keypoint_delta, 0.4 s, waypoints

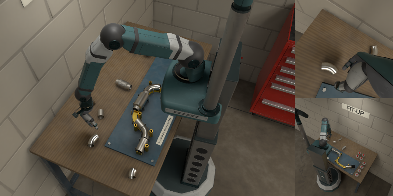R -280 1208 725, 44 80 -41, -58 60 54, 28, tips 15 17 124, 15 76 125, 6 43 74. Base. Camera 2162, 0 80 60, 100 0 0

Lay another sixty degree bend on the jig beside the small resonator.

R496521501498499494494504501t500500500i500500500m501500500 B500500500
